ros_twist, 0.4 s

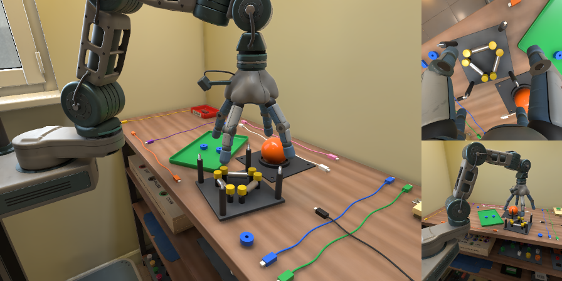R 451 -394 122, 0 0 -100, 96 29 0, 160, tips 0 -91 158, 95 0 157, 0 91 159, -95 0 157. Base. Camera 95 -787 345, 50 78 -38, 83 -55 -3

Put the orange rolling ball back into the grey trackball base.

twist: {linear: {x: 0.011, y: 0.004, z: 0.001}, angular: {x: 0.00, y: 0.00, z: 0.00}}
gripper: {position: 0.146}
thumb: {thumb_x: 0.000, thumb_y: 0.028, thumb_z: 0.000}
index: {index_x: -0.028, index_y: 0.000, index_z: -0.001}
middle: {middle_x: 0.000, middle_y: -0.030, middle_z: -0.003}
ring: {ring_x: 0.029, ring_y: 0.000, ring_z: -0.001}
cmd_vel: {linear: {x: 0.000, y: 0.000}, angular: {z: 0.000}}
